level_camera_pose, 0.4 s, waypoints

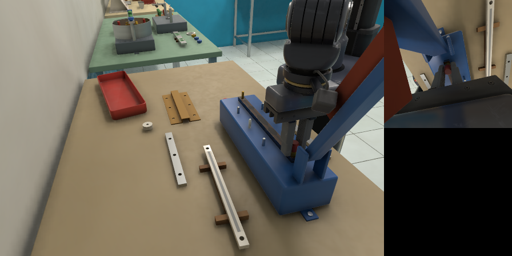R 171 302 393, 1 100 0, -97 1 -22, 17. Base. Camera 399, -3 54 84, 100 5 0
R543575348501600500403501478017 B500500500

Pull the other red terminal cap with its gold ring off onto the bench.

R540566351501600500403501478000
